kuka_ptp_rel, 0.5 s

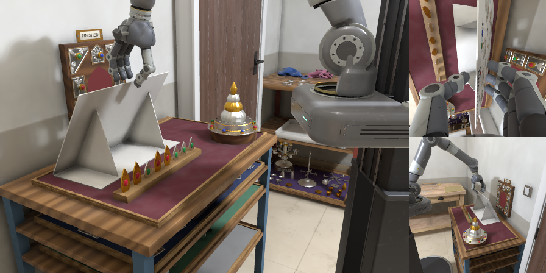R joints 19 22 -1 101 -15 48 -3, 625 -215 293, 24 -12 -96, 85 -46 27, 34, tips 0 -30 176, 30 28 178, 0 27 178, -30 28 178. Torso joints 863. Base. Camera 380 871 486, 2 -94 -34, -100 -2 0

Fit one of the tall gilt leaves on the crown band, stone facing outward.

PTP_REL {A1 -0.19, A2 -2.83, A3 -0.15, A4 -0.51, A5 -1.06, A6 3.97, A7 -1.29}
GRIP(35.0)
